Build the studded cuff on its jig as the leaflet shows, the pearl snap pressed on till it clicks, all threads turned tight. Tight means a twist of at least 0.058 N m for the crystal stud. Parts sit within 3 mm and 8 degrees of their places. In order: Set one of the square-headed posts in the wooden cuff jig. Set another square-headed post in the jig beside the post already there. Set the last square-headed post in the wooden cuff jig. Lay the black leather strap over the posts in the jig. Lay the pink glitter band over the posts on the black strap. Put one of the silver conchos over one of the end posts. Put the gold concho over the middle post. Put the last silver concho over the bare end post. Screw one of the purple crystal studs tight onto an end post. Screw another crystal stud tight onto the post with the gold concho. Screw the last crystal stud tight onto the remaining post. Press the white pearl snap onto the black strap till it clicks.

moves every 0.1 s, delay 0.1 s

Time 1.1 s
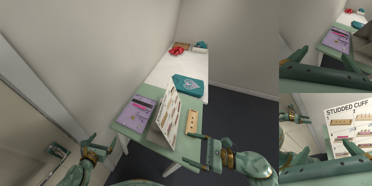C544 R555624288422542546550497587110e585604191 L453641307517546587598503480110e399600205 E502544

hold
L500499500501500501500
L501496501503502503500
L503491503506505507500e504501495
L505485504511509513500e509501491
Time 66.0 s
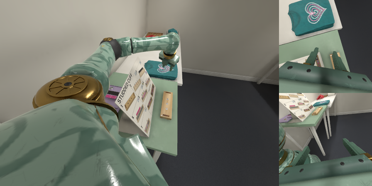C544 R571623207498543590600496504110e519583111 L549587404518589542576515436047e470541358 E560545

L452478569499476490500e495507499
L441487562497475491500e495508499
L435498551495476491500e493508499
L431507540493477492500e492506499
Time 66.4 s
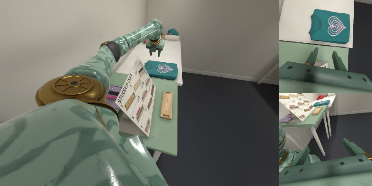C544 R571623207498543590600497504110e519583111 L528580432515588544594500467047e469544358 E560545

L433515528492479494500e493506499
L439520518492482494500e493507500
L447522510492484495500e494506499
L456521504492487496500e496504499
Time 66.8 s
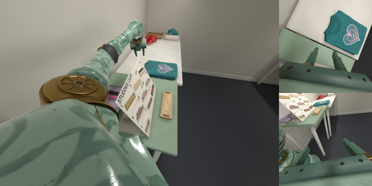C544 R571623207498543590600496504110e519583111 L501587443513592536599488496047e466547358 E560545

L468518500494491497500e496503500
L481512499496495499500e498502499
L491505499e499501500
L498501499500499500500e499501501
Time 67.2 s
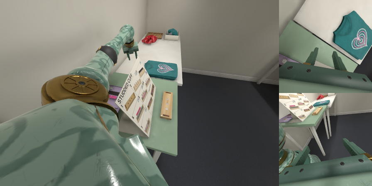C544 R571623207498543590600496504110e520583111 L489594444512595530598485508047e465548358 E560545

hold
hold
hold
hold
hold
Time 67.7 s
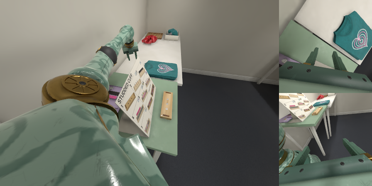C544 R571624208498543590600496504110e520583111 L489594444512595530598485509047e464549358 E560545

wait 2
L496508494498495499500
L493516488496490498500
L491519485495489498500
L491519484495488498500
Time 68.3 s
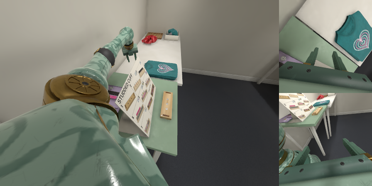C544 R571624208498543590600497504110e519583111 L488598441511595528597484517047e461551357 E560545

L489521482495486497500
L487523477494484497500
L482529467492479497500
L478533456490473497500
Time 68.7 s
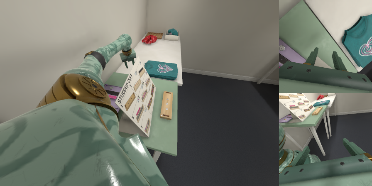C544 R571624207498543590600497504110e520583111 L483607434509597523591483538047e449553354 E560545

L477532447489471497500
Re501500500 L476529442489470498500e483440494
L474525440489470499500e492452493
L472522441490470499500e496461493
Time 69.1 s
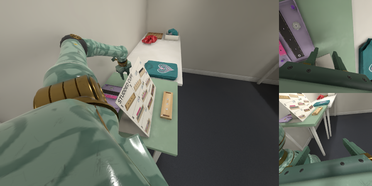C544 R571624208498543590600496504110e520583111 L473621413504599513567488573047e437534351 E560545

L475519446491472500500
L481518455492476501500
L489520473495485501500
L495520488497494501500
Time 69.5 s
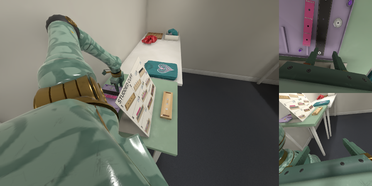C544 R571624208498543590600496504110e520583111 L463630391501600502531498595047e436521349 E560545

L498513496
L500504499500500500500
hold
L500499500
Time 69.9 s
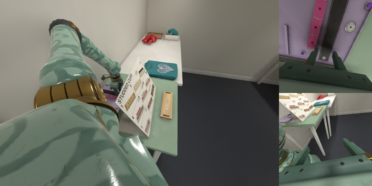C544 R571624207498543590600496504110e520583111 L461636387500600500526500597047e436524350 E560545

hold
L499500501
L499502501
L498504501500501500500
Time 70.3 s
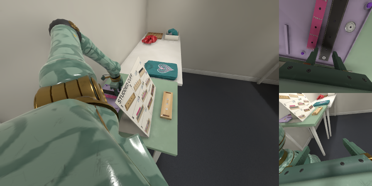C544 R571624208498543590600496504110e520583111 L461635387500600500526500597047e436524350 E560545

L498505502
L498504502500501500500
L499504501
L499504500
